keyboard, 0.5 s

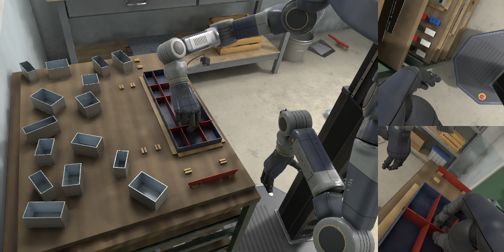R 47 654 666, 6 99 -12, 37 -13 -92, 0, tips 15 40 124, 24 53 125, 6 52 125, -10 43 56, -22 42 51. L 361 756 557, 63 76 -11, 77 -64 -1, 96, tips 15 12 123, 21 -106 124, 4 -106 125, -13 -107 122, -28 -104 102. Base. Camera 1576, 5 70 71, 100 -6 0

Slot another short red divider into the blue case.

R> d1 f3 thumb -1 -13 4 index 1 6 2 middle 1 8 3
